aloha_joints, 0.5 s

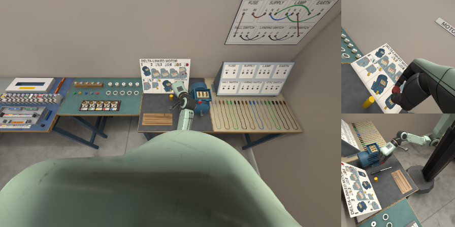R joints -6 3 110 29 -53 -38, 646 165 214, 46 17 -87, 69 55 47, 7, tips 20 37 148, 21 73 150, 8 54 76, -14 51 68. Torso joints 752. Base. Camera 92 21 914, 46 15 -88, 31 -95 0
[-0.106, 0.055, 1.913, 0.504, -0.927, -0.661, 0.06, 0.020, 0.037, 0.148, 0.021, 0.073, 0.150, 0.008, 0.054, 0.076, -0.014, 0.051, 0.068, 0.752, 0.000, 0.000, 0.000]

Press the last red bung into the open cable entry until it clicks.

[0.183, -0.014, 1.890, 1.059, -0.967, -1.431, 0.00, 0.025, 0.078, 0.129, 0.029, 0.031, 0.128, 0.008, 0.054, 0.076, -0.014, 0.051, 0.068, 0.752, 0.000, 0.000, 0.000]
